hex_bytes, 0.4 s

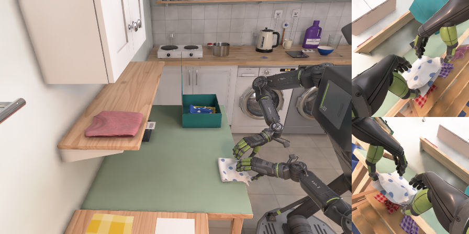R 313 773 891, -52 82 -22, -75 -57 -34, 67, tips 15 6 124, 21 88 125, 4 88 125, -13 88 122, -27 90 109. L 305 775 798, -48 83 28, 72 56 -41, 67, tips 15 -6 124, 21 -88 126, 4 -87 126, -13 -88 122, -28 -90 109. Base. Camera 1625, -1 51 86, 100 3 0

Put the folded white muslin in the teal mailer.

81E7EB7C27327E182A4CC8008008008008008008008008008008008008008008008218147CC8C87DA7E84DB800800800800800800800800800800800800800800800800800800
